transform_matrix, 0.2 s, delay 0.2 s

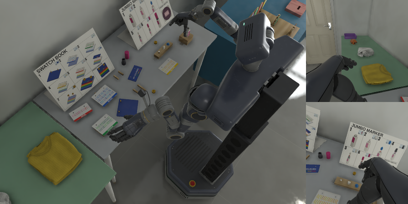R 552 -201 1052, 0 34 -94, 100 -1 0, 72, tips 15 -12 123, 15 106 124, 6 43 75, -10 41 66, -21 39 59. L 302 485 1113, 62 27 -73, 22 -96 -17, 96, tips 15 12 123, 21 -106 124, 4 -106 125, -13 -107 122, -28 -104 102. Base. Camera -135 776 2226, 32 -38 -87, -71 -70 5
right matrix: 0.007 1.000 0.002 0.552 0.939 -0.007 0.344 -0.201 0.344 -0.001 -0.939 1.052; gripper: 0.072; thumb: 0.015 -0.012 0.123; index: 0.015 0.106 0.124; middle: 0.006 0.043 0.075; ring: -0.010 0.041 0.066; little: -0.021 0.039 0.059
left matrix: 0.751 0.218 0.623 0.302 0.057 -0.962 0.268 0.485 0.658 -0.166 -0.735 1.113; gripper: 0.096; thumb: 0.015 0.012 0.123; index: 0.021 -0.106 0.124; middle: 0.004 -0.106 0.125; ring: -0.013 -0.107 0.122; little: -0.028 -0.104 0.102
base: 0.000 0.000 0.000

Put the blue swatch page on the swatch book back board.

right matrix: 0.007 1.000 0.002 0.552 0.939 -0.008 0.343 -0.200 0.343 -0.001 -0.939 1.052; index: 0.016 0.106 0.124
left matrix: 0.751 0.218 0.623 0.302 0.057 -0.962 0.268 0.486 0.658 -0.165 -0.735 1.112
base: 0.026 0.120 0.040
